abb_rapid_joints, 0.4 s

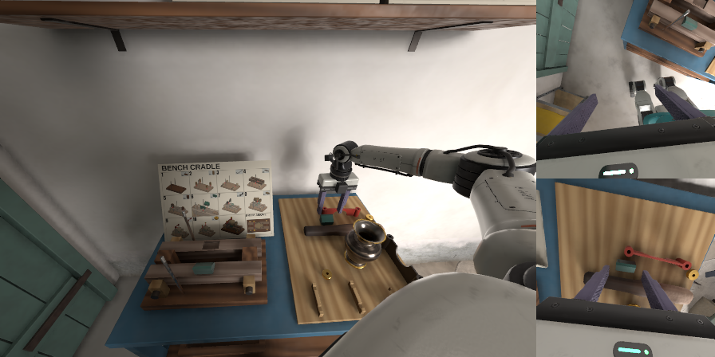R joints 78 75 -92 78 -90 76 32, 440 -534 85, 0 0 -100, -48 -88 0, 72. L joints 121 61 -87 129 -59 103 -108, 299 230 348, 0 0 -100, 0 -100 0, 128. Torso joints 356. Base. Head -33 35. Camera 144 -48 602, 69 -45 -58, -54 -84 0
T_ROB_R: MoveAbsJ [77.8,74.7,-92.3,78.4,-90.2,75.6,32.4], vmax, fine, tool0;
T_ROB_R: g_MoveTo 72.0;
T_ROB_L: MoveAbsJ [120.7,60.5,-86.7,128.8,-58.8,103.1,-107.5], vmax, fine, tool0;
T_ROB_L: g_MoveTo 128.0;
Set_torso [356.0];
Set_base [0.0,0.0,0.0];
Set_head [-33.0,35.2];

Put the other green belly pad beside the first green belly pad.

T_ROB_R: MoveAbsJ [73.0,72.1,-94.3,75.0,-89.6,68.7,31.6], vmax, fine, tool0;
T_ROB_L: MoveAbsJ [120.5,60.6,-86.8,129.0,-59.1,102.9,-107.5], vmax, fine, tool0;
Set_torso [358.0];
